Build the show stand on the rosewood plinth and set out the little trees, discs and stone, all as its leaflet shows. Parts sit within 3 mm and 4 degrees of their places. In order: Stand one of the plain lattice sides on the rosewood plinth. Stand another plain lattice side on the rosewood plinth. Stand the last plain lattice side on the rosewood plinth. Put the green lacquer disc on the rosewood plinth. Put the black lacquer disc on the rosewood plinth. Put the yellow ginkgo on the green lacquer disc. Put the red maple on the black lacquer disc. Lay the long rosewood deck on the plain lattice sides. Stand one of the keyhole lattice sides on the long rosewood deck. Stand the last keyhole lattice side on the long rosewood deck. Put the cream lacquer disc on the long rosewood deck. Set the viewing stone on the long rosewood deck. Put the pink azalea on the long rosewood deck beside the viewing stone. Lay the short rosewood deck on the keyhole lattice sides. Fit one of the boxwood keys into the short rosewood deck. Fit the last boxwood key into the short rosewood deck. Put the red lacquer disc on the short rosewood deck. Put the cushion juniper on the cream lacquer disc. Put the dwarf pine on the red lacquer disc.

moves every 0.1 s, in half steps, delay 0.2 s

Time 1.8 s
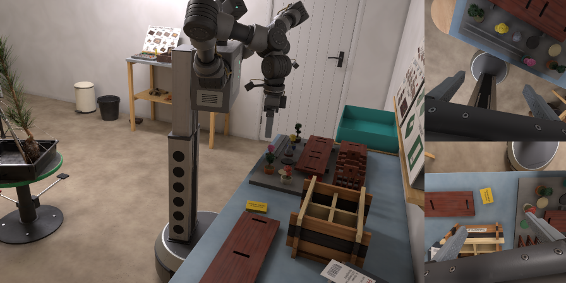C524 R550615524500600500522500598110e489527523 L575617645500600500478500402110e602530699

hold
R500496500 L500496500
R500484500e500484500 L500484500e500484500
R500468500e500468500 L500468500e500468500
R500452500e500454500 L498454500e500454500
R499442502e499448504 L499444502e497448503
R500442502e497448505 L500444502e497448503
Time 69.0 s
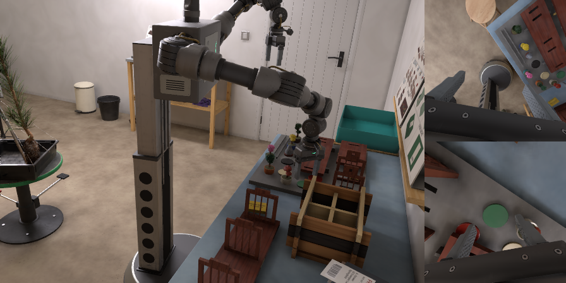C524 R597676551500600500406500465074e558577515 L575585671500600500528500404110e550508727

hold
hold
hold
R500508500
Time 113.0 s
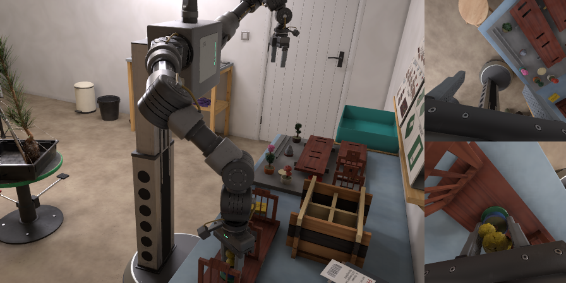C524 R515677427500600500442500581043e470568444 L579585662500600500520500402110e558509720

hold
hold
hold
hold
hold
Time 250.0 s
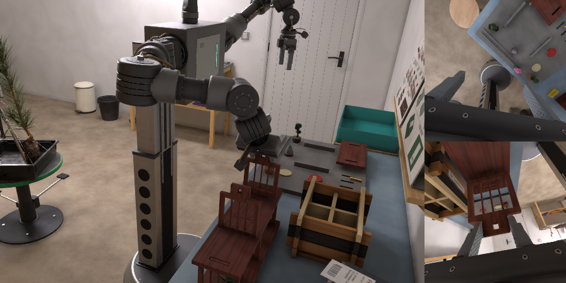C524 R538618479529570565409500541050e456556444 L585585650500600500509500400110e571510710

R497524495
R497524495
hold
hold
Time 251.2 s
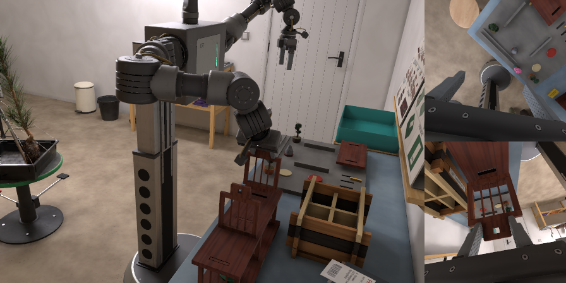C524 R538613477529571564409500541049e454553444 L585585650500600500509500400110e571510710

R473500443
R474500447
R481500459
R489500474
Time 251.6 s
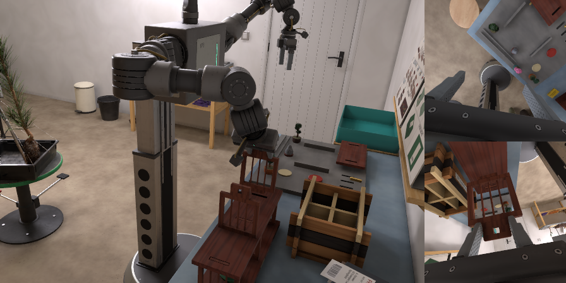C524 R532611466529571564409499541049e453552445 L585585650500600500509500400110e571510710

R495500489
hold
hold
hold
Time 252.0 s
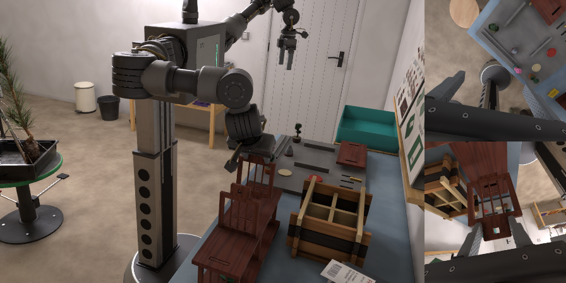C524 R531611462528571564409499541049e453552445 L585585650500600500509500400110e571510710

R505500511e500494502
R510500524502498500500
R519500543501498498500
R525502556501500498500
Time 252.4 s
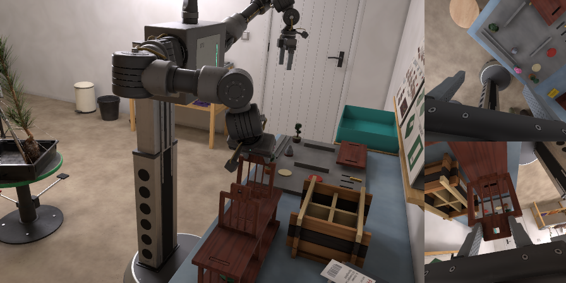C524 R532611464528571565409499541049e454551445 L585585650500600500509500400110e571510710

R529502563
R526504560504500499500
R519518543
R510532522
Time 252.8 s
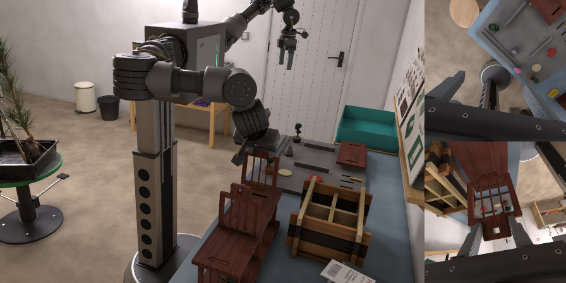C524 R537612476529570565408500540049e454553444 L585585650500600500509500400110e571510710

R502536508
R500528502
R500520500
R498516500
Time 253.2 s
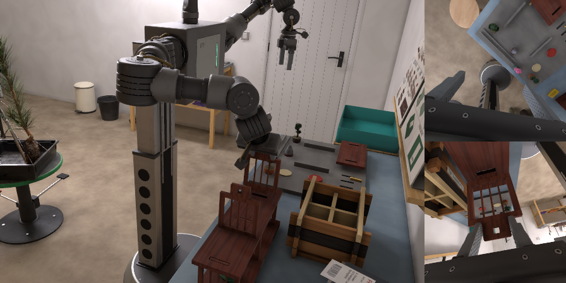C524 R538618478529569566408500540049e455556444 L585585650500600500509500400110e571510710

R498516500
R500516500
hold
hold
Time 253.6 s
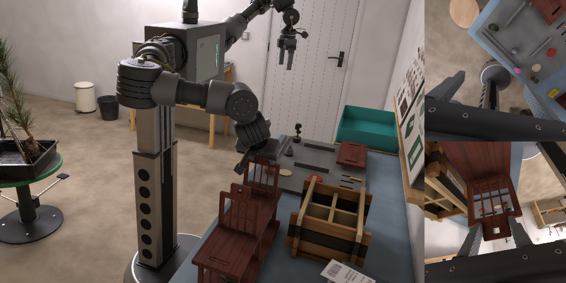C524 R538621479529569566408500540049e456557444 L585585650500600500509500400110e571510710

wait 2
R498500500498500500517
hold
R500500500500500500500
R500500500
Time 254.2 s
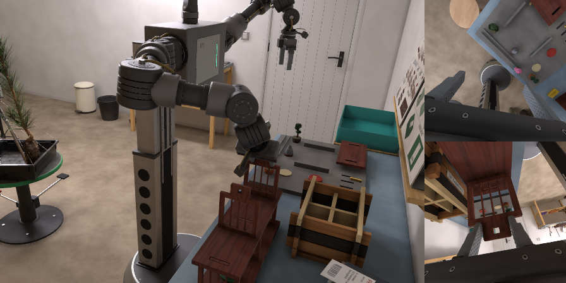C524 R538621479529570566408500540054e456558444 L585585650500600500509500400110e571510710

hold
hold
R497490495
R495478487
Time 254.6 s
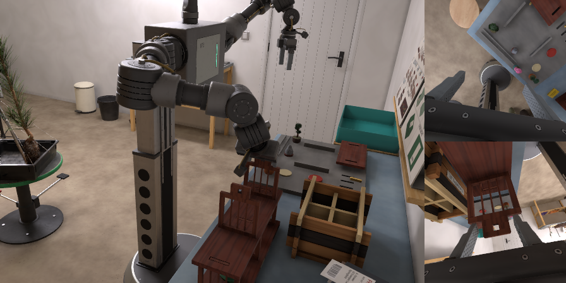C524 R538621478529570566408500540066e456558444 L585585650500600500509500400110e571510710

R490464478498500500500
R487456474
R487444474
R494440485498502500508e492472502
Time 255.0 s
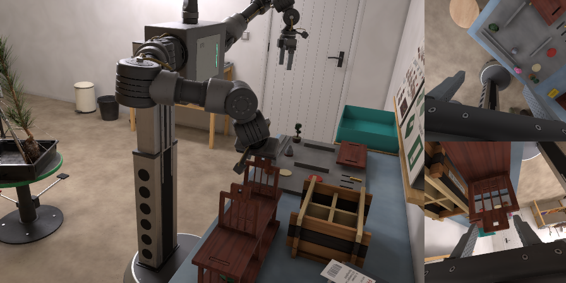C524 R537617475529570565409500540066e454555444 L585585650500600500509500400110e571510710

R511456518493508504500e496478501
R529482557487514507500e506486500
R540512585484518510500
R547528593482520509500
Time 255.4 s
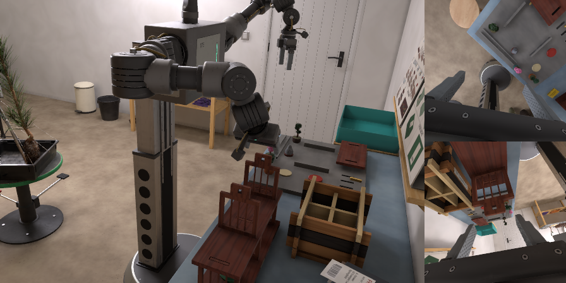C524 R537607475530572562410500544074e454551445 L585585650500600500509500400110e571510710

R545540594482520511500
R544546592482520511500
R544548592484520510500
R544548592484520510500e611496521
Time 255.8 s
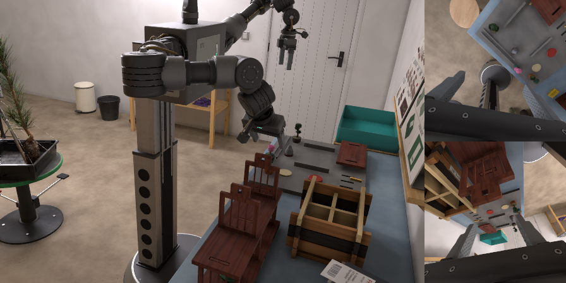C524 R546613493532582549417499555074e465552445 L585585650500600500509500400110e571510710

R542548592485520512500
R543546594485520512500
R542548592485520514500
R542548590485520514500
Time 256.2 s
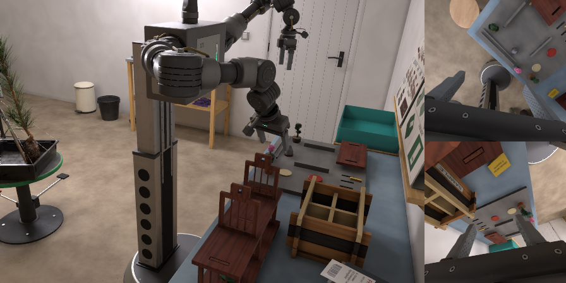C524 R555624514530589533426500567074e489551451 L585585650500600500509500400110e571510710

R539550589487520514500e635502583
R540552591487520514500
R540554591487520516500
R540552591487520516500
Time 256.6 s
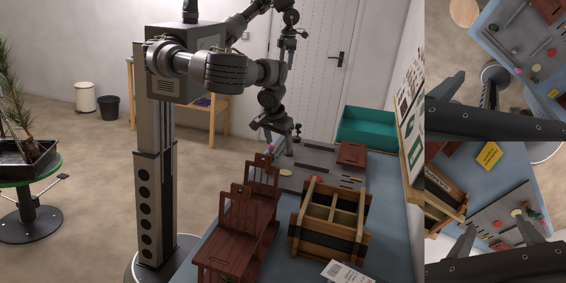C524 R562632529526594523435500576074e516552467 L585585650500600500509500400110e571510710

R538552591487520516500
R537554590489520515500
R537554590489520515500
R535556588490520517500e562528631
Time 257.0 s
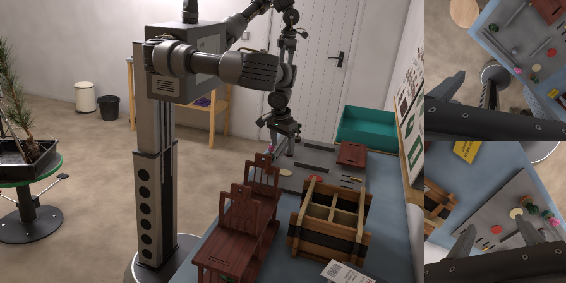C524 R571644549516598510447500585074e536557490 L585585650500600500509500400110e571510710

R534562586491518515500
R532570578493518514500
R528582567495514512500
R522586552494512510500
